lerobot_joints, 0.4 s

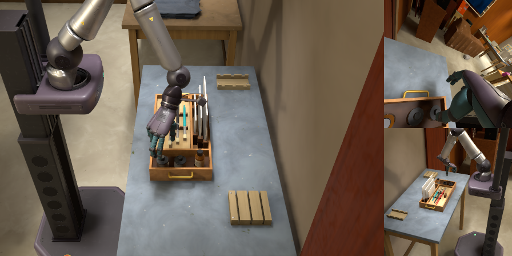R joints -3 39 -23 112 -30 45 129, 394 -210 159, 0 0 -100, -51 -86 0, 80, tips 15 -1 124, 23 94 126, 6 94 125, -10 40 66, -21 39 59. Torso joints 822. Base. Camera 446 -1165 1108, 3 74 -67, 100 -2 2
{"j1.pos": -3.4, "j2.pos": 39.4, "j3.pos": -23.1, "j4.pos": 112.0, "j5.pos": -30.5, "j6.pos": 45.1, "j7.pos": 128.8, "grip.pos": 83, "thumb_x.pos": 14.7, "thumb_y.pos": -0.7, "thumb_z.pos": 124.4, "index_x.pos": 23.5, "index_y.pos": 94.4, "index_z.pos": 125.6, "middle_x.pos": 6.1, "middle_y.pos": 94.2, "middle_z.pos": 125.1, "ring_x.pos": -9.7, "ring_y.pos": 40.0, "ring_z.pos": 65.9, "little_x.pos": -21.4, "little_y.pos": 38.7, "little_z.pos": 59.4, "t1.pos": 822.0, "forward.pos": 0.0, "left.pos": 0.0, "turn_left.pos": 0.0}

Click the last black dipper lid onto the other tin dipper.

{"j1.pos": -0.8, "j2.pos": 32.7, "j3.pos": -25.0, "j4.pos": 116.2, "j5.pos": -33.6, "j6.pos": 45.3, "j7.pos": 125.5, "grip.pos": 83, "thumb_x.pos": 14.8, "thumb_y.pos": -0.7, "thumb_z.pos": 124.4, "index_x.pos": 23.4, "index_y.pos": 94.6, "index_z.pos": 125.6, "middle_x.pos": 6.0, "middle_y.pos": 94.4, "middle_z.pos": 125.1, "ring_x.pos": -9.8, "ring_y.pos": 39.9, "ring_z.pos": 65.5, "little_x.pos": -20.8, "little_y.pos": 38.7, "little_z.pos": 58.8, "t1.pos": 821.4, "forward.pos": -0.1, "left.pos": 0.1, "turn_left.pos": 0.0}
